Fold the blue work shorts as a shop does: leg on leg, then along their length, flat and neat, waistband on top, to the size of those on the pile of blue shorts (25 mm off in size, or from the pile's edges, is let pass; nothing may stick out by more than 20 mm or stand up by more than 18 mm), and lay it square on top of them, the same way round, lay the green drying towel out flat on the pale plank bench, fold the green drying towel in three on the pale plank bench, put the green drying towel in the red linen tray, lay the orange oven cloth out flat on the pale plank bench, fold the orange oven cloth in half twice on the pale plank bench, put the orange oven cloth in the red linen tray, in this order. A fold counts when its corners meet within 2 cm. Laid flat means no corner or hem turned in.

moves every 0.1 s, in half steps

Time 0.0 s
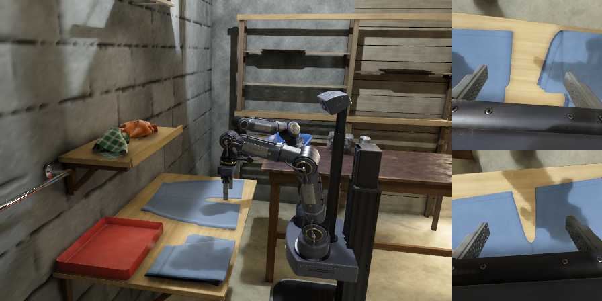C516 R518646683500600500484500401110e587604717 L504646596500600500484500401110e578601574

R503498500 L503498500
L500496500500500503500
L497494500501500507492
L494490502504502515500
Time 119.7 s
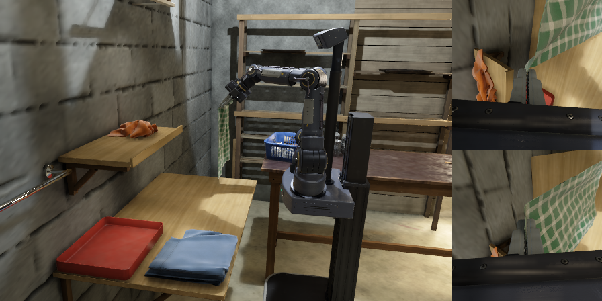C516 R502570747430571512570571488002e622533737 L493569691430571512570571489002e592530631

hold
R503498498
hold
hold
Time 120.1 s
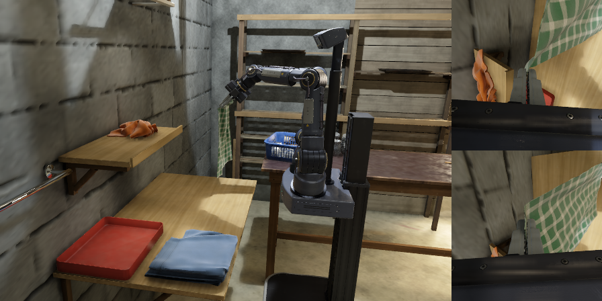C516 R503570747430571511570571488002e622533737 L493569691430571512570571488002e592530631

R503498495
hold
hold
hold
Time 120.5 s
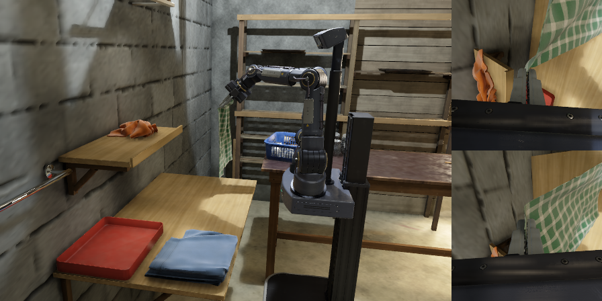C516 R503570747430571511570571488002e622533737 L493569691430571512570571488002e592530631

hold
hold
hold
hold
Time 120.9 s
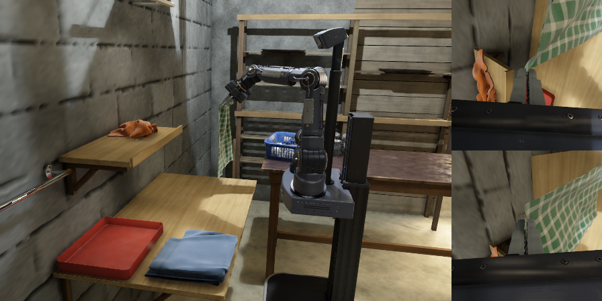C516 R503570747430571511570571488002e622533737 L493569691430571512570571488002e592530631

hold
hold
hold
hold
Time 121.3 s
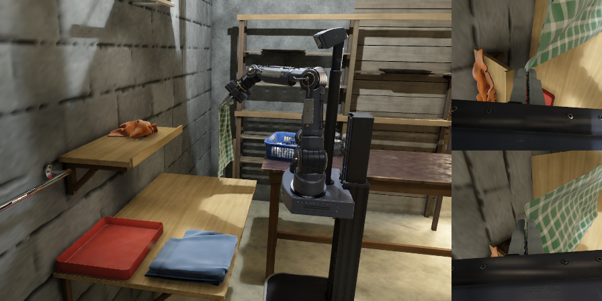C516 R503570747430571511570571488002e622533737 L493569691430571512570571488002e592530631

hold
hold
hold
hold
hold
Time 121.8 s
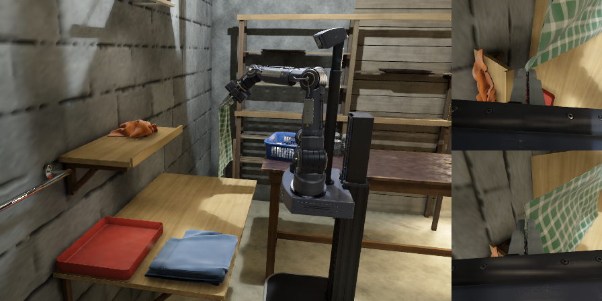C516 R503570747430571511570571488002e622533737 L493569691430571512570571488002e592530631

hold
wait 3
R501498494 L501498494 B500499500
R499498493 L499498493 B499497500
R497498490 L498498488 B498496500
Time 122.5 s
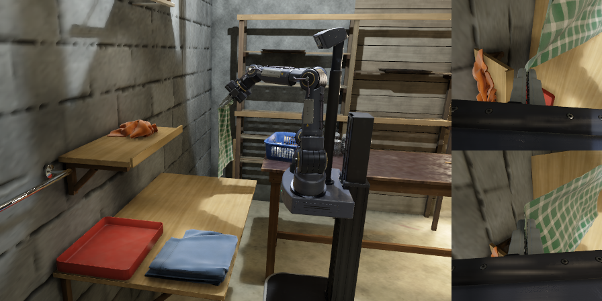C516 R502570746430571512570571488002e622533738 L493569691430571512570571488002e592530632

R497498487 L497498487500498500500 B498494500
R496498482 L496498482 B498492500
R492498481 L492500481 B497491500
R491498479 L490500477 B496490500
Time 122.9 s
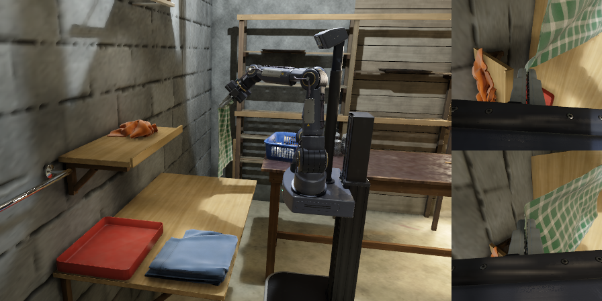C516 R503570746430571512570571488002e622533741 L493569691430571511570571489002e593530633

R490496475 L490498475 B495488500
R488498472 L489498473 B495486500
R487500474 L489498473 B495486500
R486500470 L486498470 B495486500
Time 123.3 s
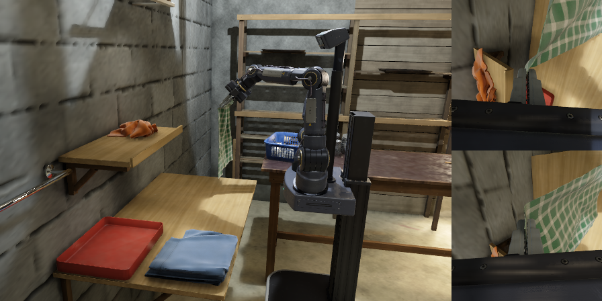C516 R502570746430570512569571488002e621533747 L493569691430571511570571489002e595529635

R487498467 L487498467 B495485500
R485496466 L487498467 B495484500
R485498468 L485498468 B494483500
R484498467 L484498467 B494483500
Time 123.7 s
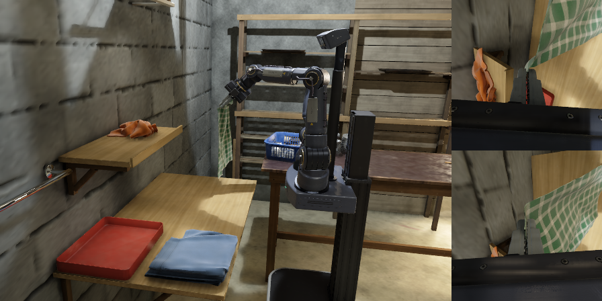C516 R502570746430571512570571488002e620533755 L493569690430571511570571489002e597529637

R487498467 L487498467 B494484500
R487498467 L487498467 B494484500
R485500466 L485500466 B494484500
R488498472 L488498472 B495485500
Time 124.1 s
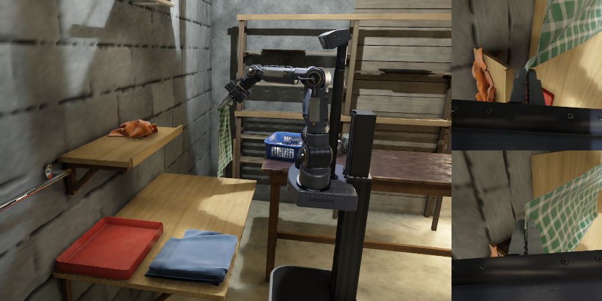C516 R502570746430571512570571488002e618533762 L493569690430571511570571489002e599528640

R488498472 L488500472 B495486500
R487498474 L488500472 B495487500
R490498475 L490498475 B496488500
R493498478 L491496476 B496489500
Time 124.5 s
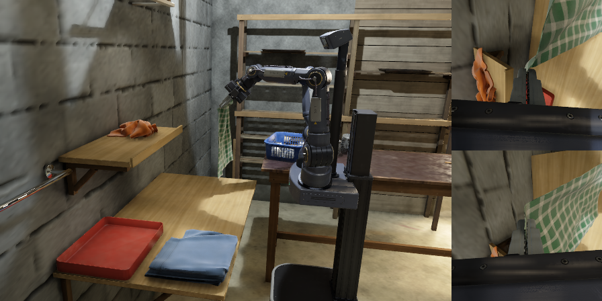C516 R502570746430571511570571488002e616534767 L493569690430571511570571489002e601528642

R492498481 L493498482 B497490500
R493498482 L495498484 B497492500
R496498485 L496498485 B498493500
R497500490 L497498490 B498495500
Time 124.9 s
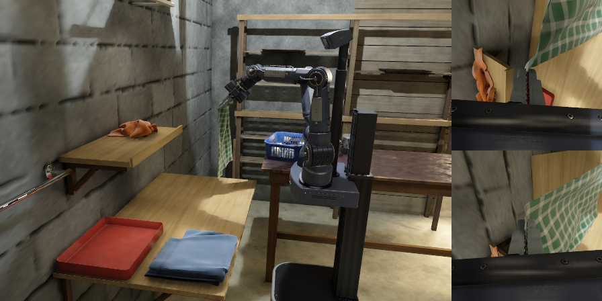C516 R502570746430571511570571488002e615534770 L493569690430571511570571489002e602528644

L499498493
R502498496
hold
hold
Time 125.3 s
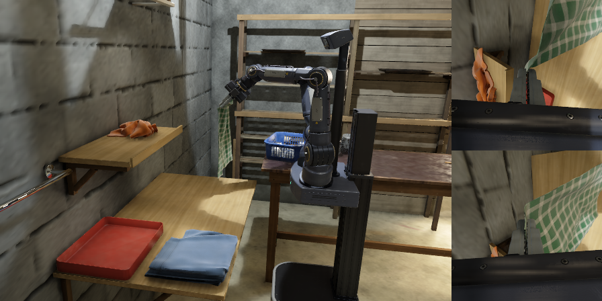C516 R502570746430570511569571488002e615534771 L493569690430571511570571489002e602528644

hold
hold
hold
R488496502501500504500 L490496500501500504500
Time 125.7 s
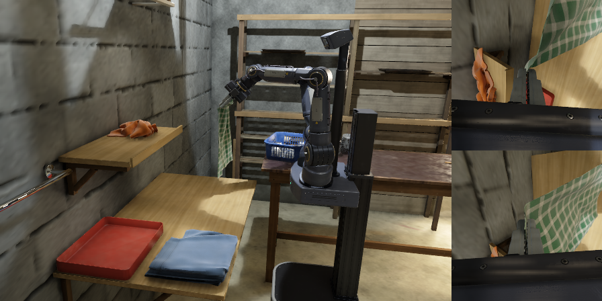C516 R502570746430570511569571488002e615534771 L493569690430571511570571489002e602528644

R474492506502500509500 L475492504501500507500
R455488510502500512500 L456490509502500512500
R440484514502500516500 L440488514504500518500
R427482517503500520500 L426486516505500522500
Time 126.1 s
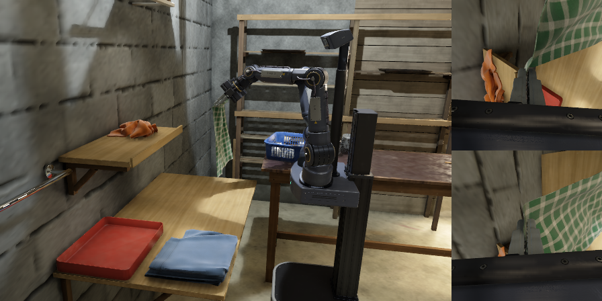C516 R494568748425565512564576489002e610535771 L485567692425565512564576490002e598529649

R418482519504500525500 L418486516504502525500
R414484520506500526500 L414488517504502525500
R415486519506500526500 L414488517506500526500
R416486516504500527500 L413488516504500527500
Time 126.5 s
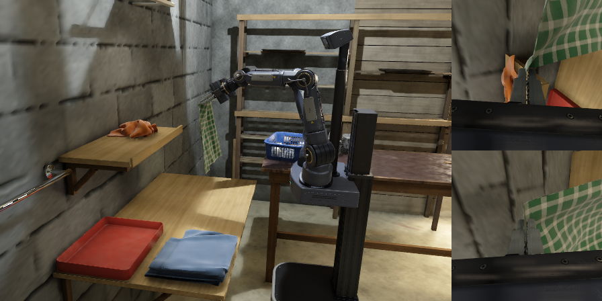C516 R478566751416553514553585491002e599538771 L469565695417554514553584491002e589532658

R416488516503500526500 L416490516504502527500
R412490514504500525500 L414492514504502525500
R409494514504500525500 L410494515506500523500
R402498514505500522500 L402498514505500522500
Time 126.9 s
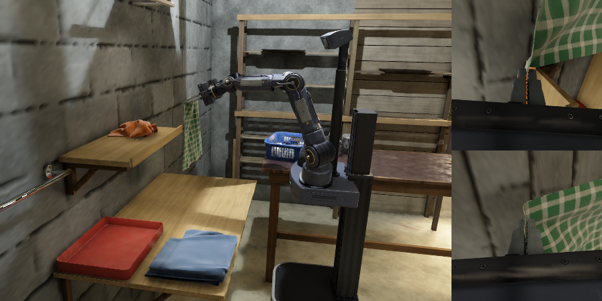C516 R458564755408536515536593494002e587542769 L448564699408536515536593494002e577538666

R396500517505500522500 L394502518503500523500
R391506517503500520500 L393506516503500520500
R396510517502500522500e408572481 L396508517503500520500
R404512515503500523500 L403512513503500520500
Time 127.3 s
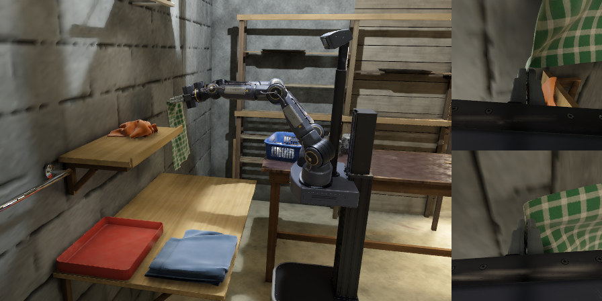C516 R438565758404525516525597496002e569554765 L429565702404525515524597496002e559552673

R417514515505500522500 L418516512505500522500
R441516509503500520500 L443518509505502522500
R467522506502500519500 L467524506502502519500
R502536499502500509500 L501538502501500507500
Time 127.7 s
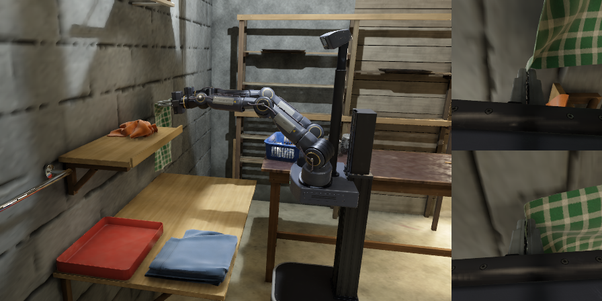C516 R422570761402510516509600498002e558565760 L412570705402510516509600498002e547567676

R531556494499500496500 L530556496499500496500
R553570493498502488500 L555568492500500490500
R564578490497502487500 L563574489497500487500
R565578489497500487500 L565576489497500487500
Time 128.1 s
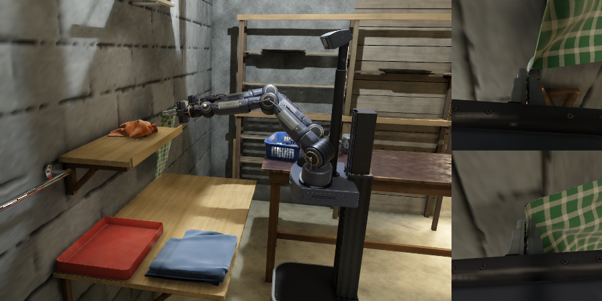C516 R430583760402515516515599498002e564559763 L421583704402514516514599498002e555562682

R563570489496500485500 L563570489498500484500
R565568489498500484500e527484527 L564568487498500484500
R566566486498500484500 L564564487498500484500
R565564489498500484500 L565564489498500484500
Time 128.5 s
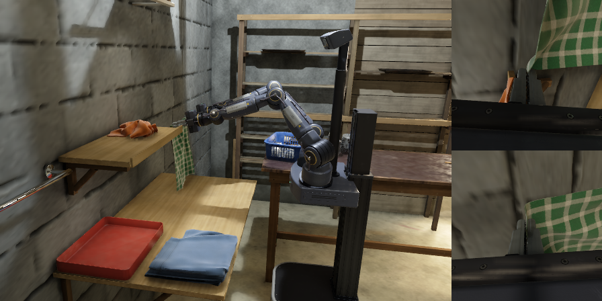C516 R441596758404524516523597496002e570555769 L432596702404524516523597496002e563556684

R565566489498500484500 L565566489498500484500
R565566489498500484500 L565566489498500484500
R563566489498500484500 L564566487496498482500e524490511
R563566489496500482500 L563566489496500482500e522492511
